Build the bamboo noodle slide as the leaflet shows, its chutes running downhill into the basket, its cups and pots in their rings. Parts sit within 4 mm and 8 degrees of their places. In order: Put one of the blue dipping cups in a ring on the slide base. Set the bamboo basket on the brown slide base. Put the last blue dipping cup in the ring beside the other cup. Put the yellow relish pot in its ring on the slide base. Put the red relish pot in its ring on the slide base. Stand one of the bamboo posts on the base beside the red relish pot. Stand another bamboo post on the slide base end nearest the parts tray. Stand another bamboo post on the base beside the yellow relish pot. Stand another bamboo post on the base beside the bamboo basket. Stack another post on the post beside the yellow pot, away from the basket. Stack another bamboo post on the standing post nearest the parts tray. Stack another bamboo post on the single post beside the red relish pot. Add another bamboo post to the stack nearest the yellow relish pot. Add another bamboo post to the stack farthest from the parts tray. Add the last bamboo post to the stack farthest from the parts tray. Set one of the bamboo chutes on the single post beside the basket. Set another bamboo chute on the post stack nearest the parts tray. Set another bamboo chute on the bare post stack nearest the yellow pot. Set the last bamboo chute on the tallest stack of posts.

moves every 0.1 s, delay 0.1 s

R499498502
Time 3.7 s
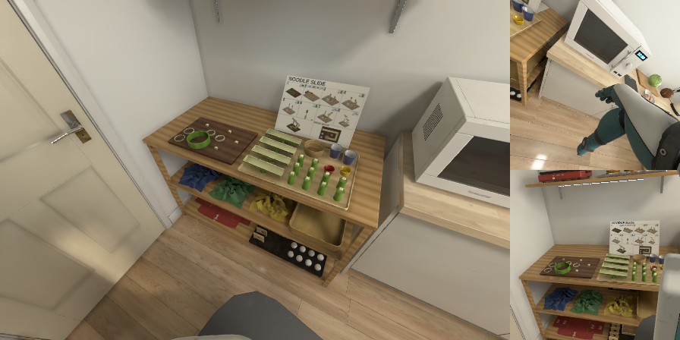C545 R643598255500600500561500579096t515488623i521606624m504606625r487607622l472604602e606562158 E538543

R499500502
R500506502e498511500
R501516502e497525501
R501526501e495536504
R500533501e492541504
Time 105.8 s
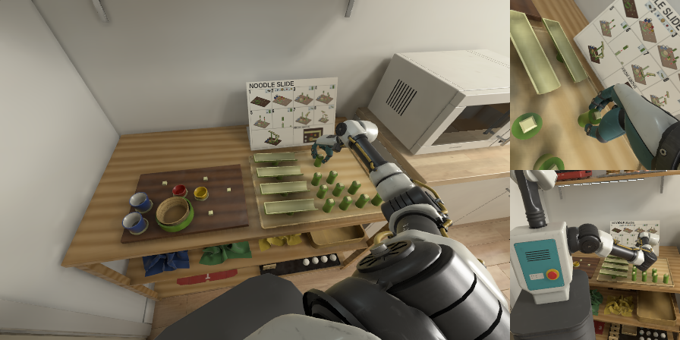C549 R571650397500600500437500578027t515524625i524566625m506566626r490540566l479538559e588596300 E471547

R499497499t501510498r500500497l501501497
R499491499t501509498i499497499
R496484498t501509498m500494498r500500497l501501497
R488478497500499500500r500500497
R476476495500498500500i499496499l500500498
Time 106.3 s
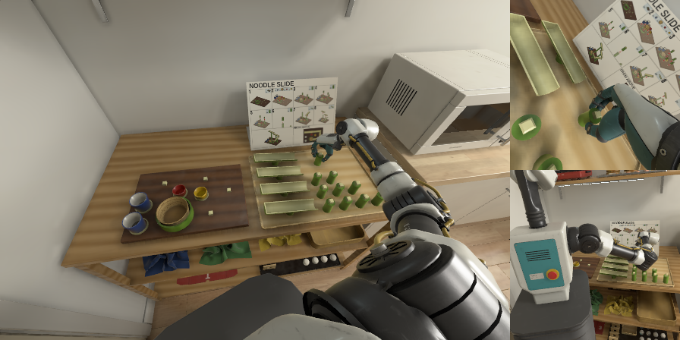C549 R571649397500600500437500578025t515526624i524567625m506566626r490540563l479539556e589595300 E471547

R462476494500496500500r500500497l500500498
R450479493500495500500t500510498l500500498
R443483492500494500500r500501497l500501498
R441487492500494500500i500495499l500501498
R441491492500494500500
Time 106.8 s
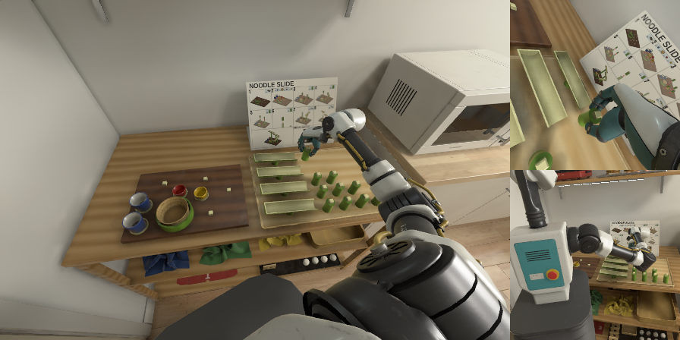C549 R552638395500600501432500574025t515526624i523567625m506566626r490541558l479540553e585598300 E471547

R441493493500494500500t500511498r499501499l500501499
R441493492500494500500m500493498
R441494492500495500500r500501499
R441495492500494500500r500501499
R441496492500494500500
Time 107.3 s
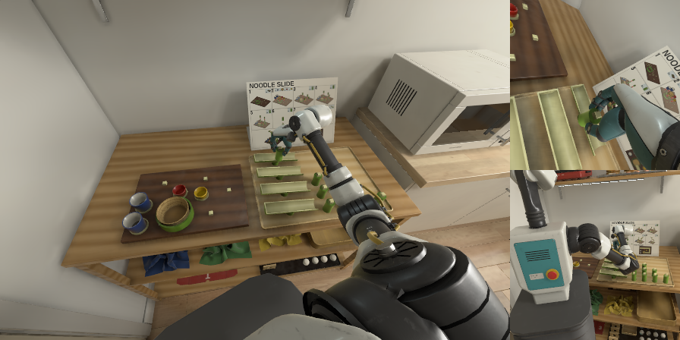C549 R523635392500600500425500566025t515526625i524566625m507566626r490542557l478542551e564610304 E471547

R442497492500494500500
R441497491500494500500
R441497492500494500500t501512497
R441497492500494500500
R441497492500495500500m499493497
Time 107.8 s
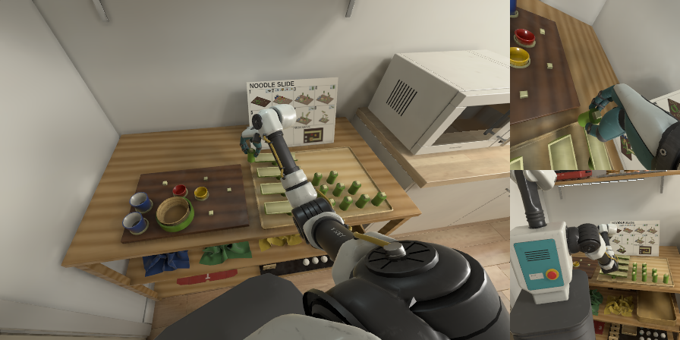C549 R498635388500600500419500559025t515526625i524566625m507566626r490543556l478542551e536615305 E471547

R441497492500494500500
R441497492501494500500
R441497491501494500500
R442498491500495500500
R441497492500495501500
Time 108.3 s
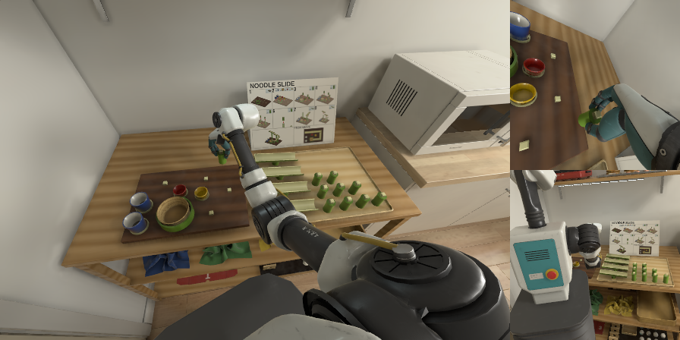C549 R466634385500600500413500550024t515526624i524566625m506565625r490543556l478542551e511611304 E471547

R442497492501494501500
R443497492501494500500
R448497492500495500500
R456497493500496500500
R467498495501497500500
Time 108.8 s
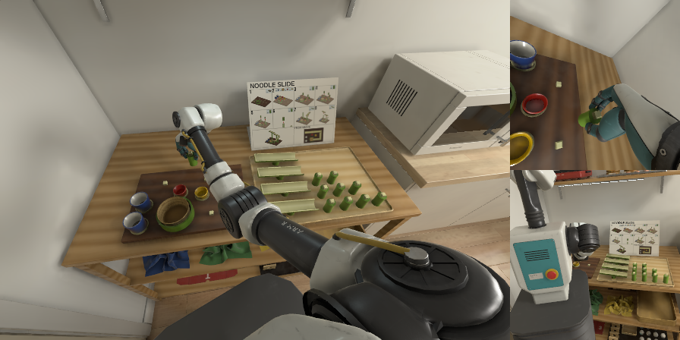C549 R438634381500600500409500542024t515526624i524566625m506565625r490543556l478542551e493599303 E471547

R477498496501498500500
R487498497
R495498498500499501500
hold
hold
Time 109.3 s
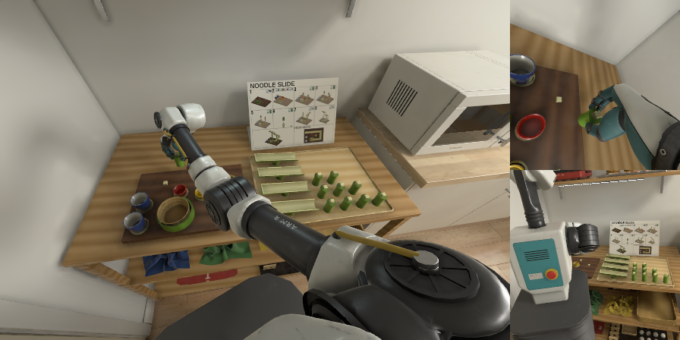C549 R427634380500600500408500539024t515526624i524566625m506565625r490543556l478542551e488592304 E471547

hold
R500498498 B500503498
B499512494
B497525487
B496538481
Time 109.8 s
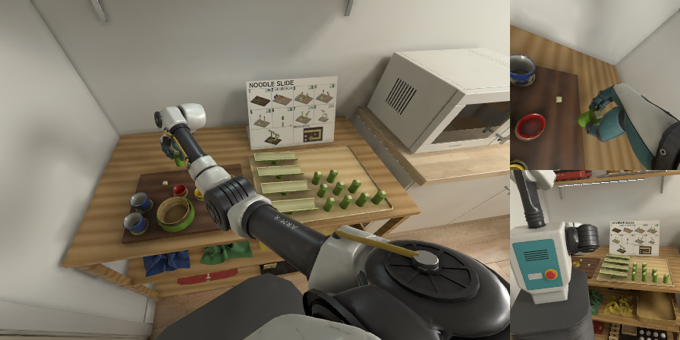C549 R427634380499600500408499538024t515526624i524566625m506565625r490543556l478542551e487592303 E471547

B495548476
B494555473
B494557471
B495556471
B495552473
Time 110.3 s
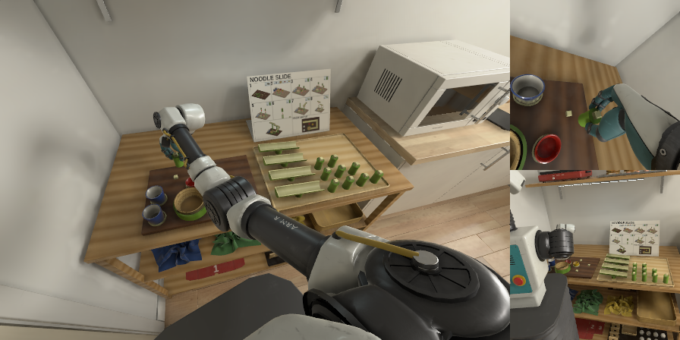C549 R427633380500600500407500538024t515526624i524566625m506565625r490543556l478542551e490592306 E471547

B496546476
Ri499494498 B497536481
B498523488
hold
hold
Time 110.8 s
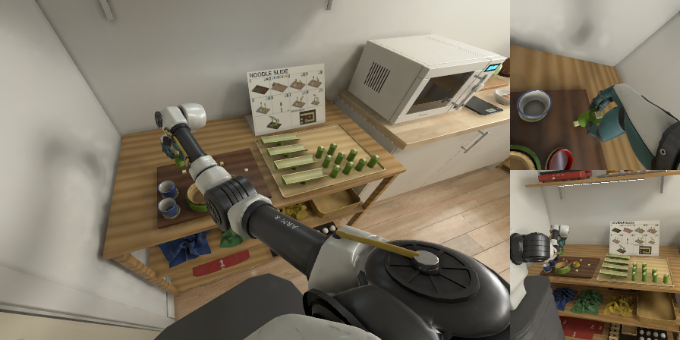C549 R428634381500600500407500538024t515526624i524566625m506565625r490543556l478542551e490592306 E471547

hold
hold
hold
hold
hold
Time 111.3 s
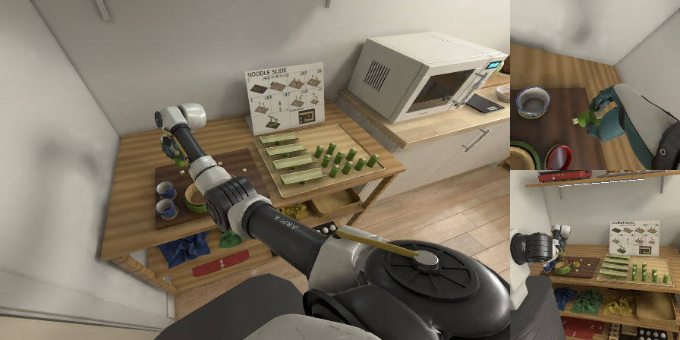C549 R427634380499600500408500538024t515526624i524566625m506565625r490543556l478542551e488592304 E471547

hold
hold
R500505499
R498511498500501499500
R498517498
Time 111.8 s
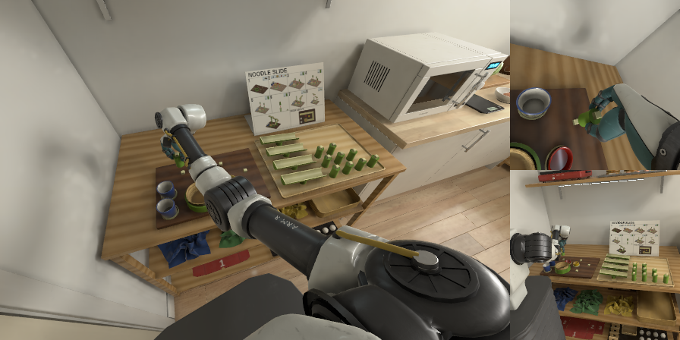C549 R427634380499600500408499538024t515526624i524566625m506565625r490543556l478542551e488592304 E471547

R498517498501501499500
R499517499
R500514498
R500510499
R500507499
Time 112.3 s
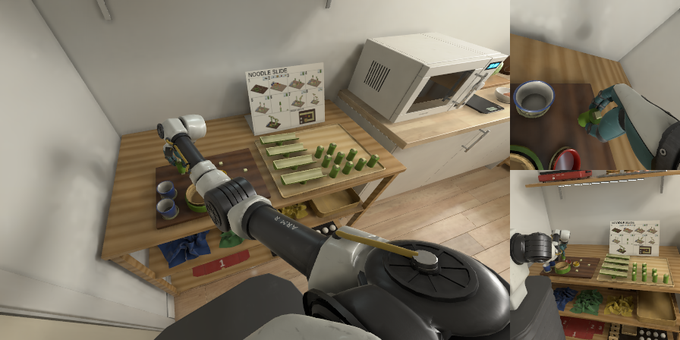C549 R427644380501600500408501539024t515526624i524566625m506565625r490543556l478542551e488593304 E471547

R500505499
R500505498
R500504498
R499503498t501509498i499497499m501495498
R500501499
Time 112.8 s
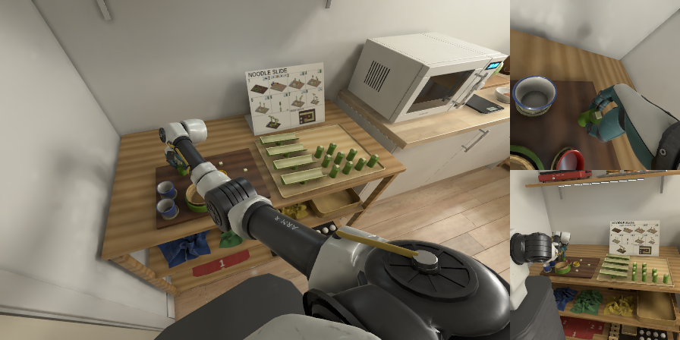C549 R427647380501600500408501539024t515526624i524565625m506565625r490543556l478542551e488593304 E471547

R500501499t501510498
Rt501511498i499496500
Rt501512497i499495499m499494498
Rt501513497
R500499499
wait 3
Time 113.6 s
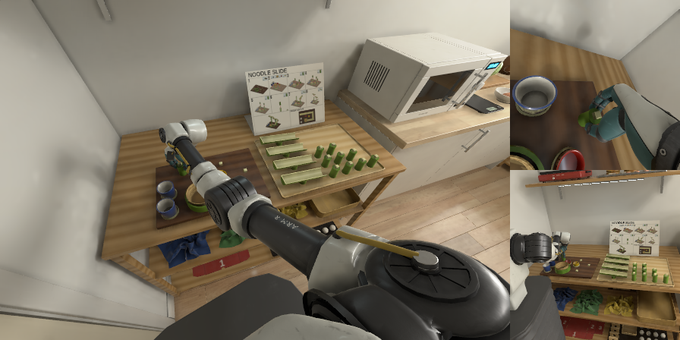C549 R427647380501600500408501539024t515526624i524565625m506565625r490543556l478542551e488592304 E471547

Rt500508498i500497499m500497499
Rt500501500i500499500m500499500
R500500499t500498500i500502500m500502500
Rt500496500i500504500m500504500
Rt500493500i500508500m500510500r500499501l500499501
Rt500490500i500512500m500513500r500499504l500500503
Rt500493500i500509500m500509500l500499503
Rr500499507l501498506
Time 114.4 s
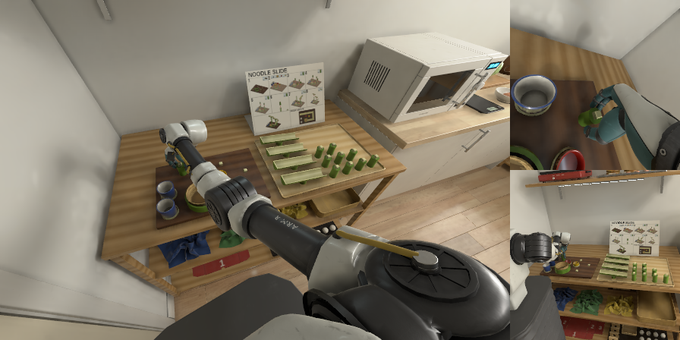C549 R427648380501600500408501539038t515520625i524572625m506572625r490542557l478541552e488593304 E471547

Rr500499505l500499503
Rr500499505l500500503
Rr500500502l500500502
hold
R500495498
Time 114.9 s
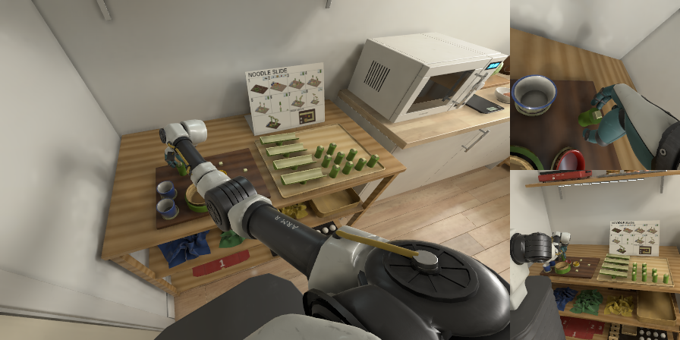C549 R427648380501600500408501539050t515514625i524579625m506579625r490540565l478540557e488593304 E471547

R500488498
R501480498l501499501
R506473499500501500500
R516472500500504500500
R534479502500510500500
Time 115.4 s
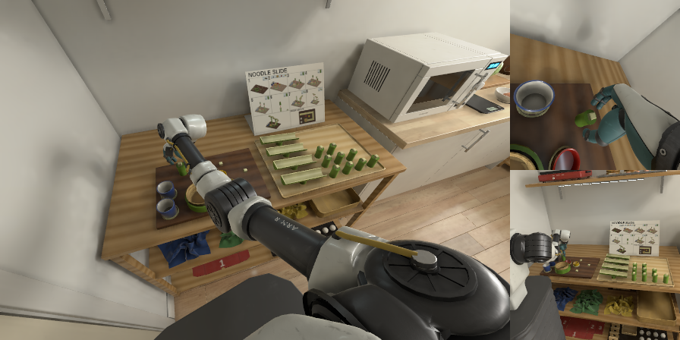C549 R427641380501600501408500539050t515514625i524579625m506579625r490540566l479539560e489594303 E471547

R550489503500515500500
R560496504499517500500
R561498504499517499500
R561499504500518499500
R560500504500518499500
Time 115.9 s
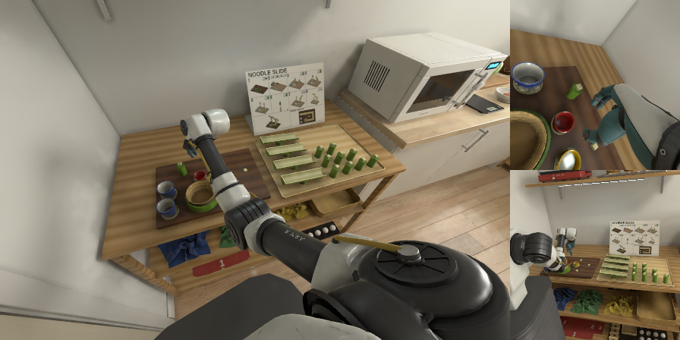C549 R451636382500600500420500560050t515514625i524579625m506579625r490540566l479539560e499608299 E471547

R560500504500518500500
R560500504500517500500
R561500504500517500500
R561499504500517499500
R561499504500518499500
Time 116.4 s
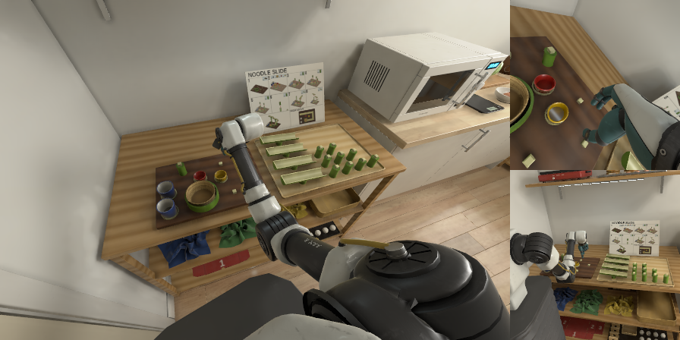C549 R478637384500600500439500579050t515514625i524579625m506579625r490540566l479539560e518619297 E471547

R560500504500518500500
R561500504500518500500
R561499504500517500500
R561499504500517500500
R560499504500517500500
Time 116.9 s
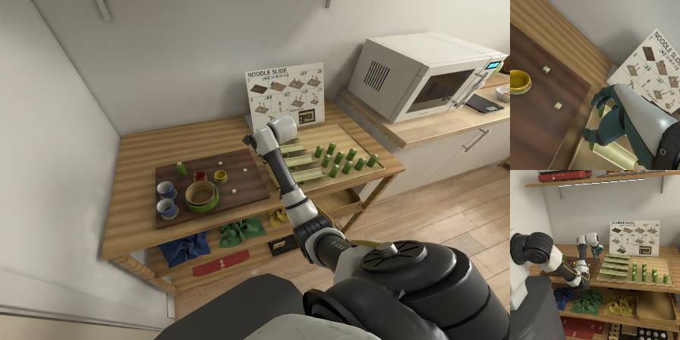C549 R511637387500600500469500595050t515514625i524579625m506579625r490540566l479539560e543622296 E471547

R560500504500518500500
R560499504500518499500
R560499504500518499500
R560499504500517500500
R560499504500517500500
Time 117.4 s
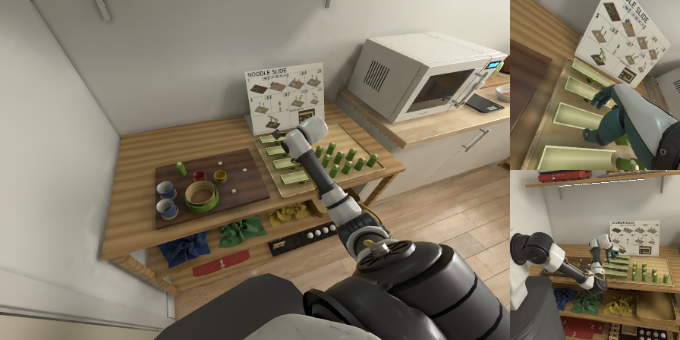C549 R538638390500600500495500600050t515514625i524579625m506579625r490540566l479539560e569615295 E471547

R561499504500518500500
R560499504500518500500
R561499504500518500500
R560499504500517499500
R560499505500518499500
